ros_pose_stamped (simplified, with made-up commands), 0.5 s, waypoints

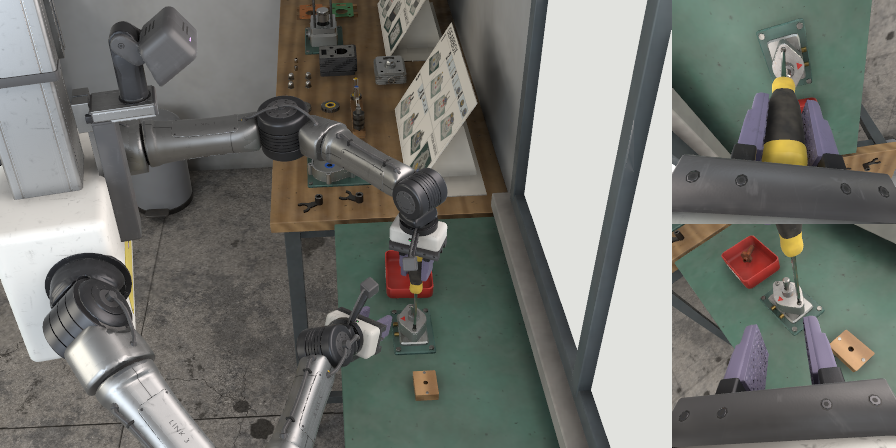R 509 -135 158, 64 64 -43, 71 -71 1, 36. L 611 -58 202, -1 0 -100, -82 58 1, 29. Base. Camera 249 -1225 1280, 14 77 -62, 98 -21 -4
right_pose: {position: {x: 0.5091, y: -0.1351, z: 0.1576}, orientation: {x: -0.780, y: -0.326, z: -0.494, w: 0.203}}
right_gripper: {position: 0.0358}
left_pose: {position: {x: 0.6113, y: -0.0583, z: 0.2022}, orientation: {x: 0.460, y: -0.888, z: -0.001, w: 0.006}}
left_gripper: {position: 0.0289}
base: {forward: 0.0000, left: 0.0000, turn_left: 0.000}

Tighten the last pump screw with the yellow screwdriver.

right_pose: {position: {x: 0.5085, y: -0.1351, z: 0.1576}, orientation: {x: -0.780, y: -0.325, z: -0.494, w: 0.203}}
left_pose: {position: {x: 0.6146, y: -0.0598, z: 0.1981}, orientation: {x: 0.023, y: -1.000, z: 0.000, w: 0.001}}
left_gripper: {position: 0.0001}
